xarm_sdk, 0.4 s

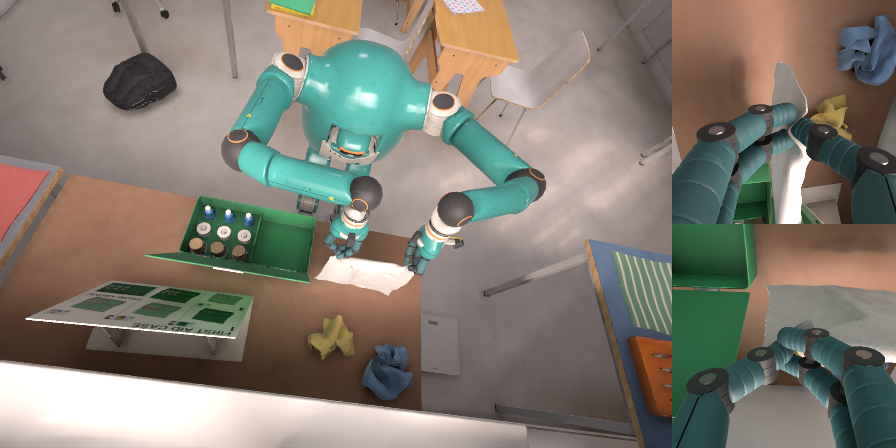R 538 -7 282, 16 -1 -99, -8 100 -2, 0, tips 0 -2 143, 12 3 143, -12 2 147. L 536 191 284, 18 0 -98, 98 0 18, 0, tips 0 14 144, 12 2 145, -12 2 145. Base. Camera 840 -123 1028, -45 12 -89, -11 98 18
right.set_servo_cartesian([538.3, -7.4, 281.8, -178.7, 9.1, -175.2])
right.set_gripper_position(0)
right.move_thumb(0.0, -2.0, 142.9)
right.move_index(11.5, 3.5, 143.3)
right.move_middle(-11.5, 1.6, 147.3)
left.set_servo_cartesian([535.8, 190.7, 283.8, 169.8, -0.2, 90.1])
left.set_gripper_position(0)
left.move_thumb(0.0, 13.7, 143.5)
left.move_index(11.5, 1.6, 144.9)
left.move_middle(-11.5, 1.6, 144.7)
base.move(0.0, 0.0, 0.0)

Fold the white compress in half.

right.set_servo_cartesian([538.4, -7.5, 281.5, -178.7, 9.1, -175.2])
right.move_thumb(0.0, 8.8, 137.0)
right.move_index(11.5, -1.8, 141.1)
right.move_middle(-11.5, -13.5, 139.2)
left.set_servo_cartesian([535.8, 190.5, 283.5, 169.8, -0.1, 90.1])
left.move_thumb(0.0, 2.0, 138.3)
left.move_index(11.5, 10.4, 140.6)
left.move_middle(-11.5, 10.2, 140.5)
